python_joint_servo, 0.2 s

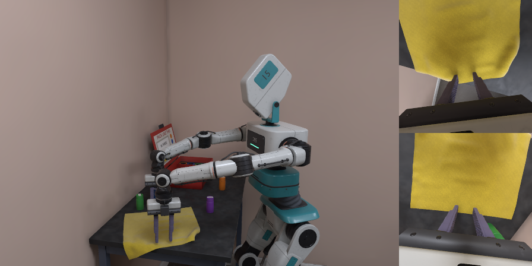R joints 87 -1 -103 29 -76 77 -59, 632 -57 27, 2 10 -99, 100 -3 2, 45. L joints 90 19 -108 39 -74 77 -72, 640 234 27, 2 -3 -100, -100 2 -2, 44. Torso joints 323. Base. Camera 756 1310 669, -23 -95 -19, -97 24 0
right.servo_j([1.519, -0.025, -1.797, 0.507, -1.324, 1.346, -1.035])
right.gripper.move(0.045)
left.servo_j([1.569, 0.323, -1.890, 0.685, -1.295, 1.339, -1.264])
left.gripper.move(0.044)
torso.move(0.323)
base.move(0.000, 0.000, 0.000)

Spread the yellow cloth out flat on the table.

right.servo_j([1.492, -0.034, -1.796, 0.478, -1.325, 1.326, -1.057])
left.servo_j([1.546, 0.319, -1.892, 0.677, -1.301, 1.316, -1.267])
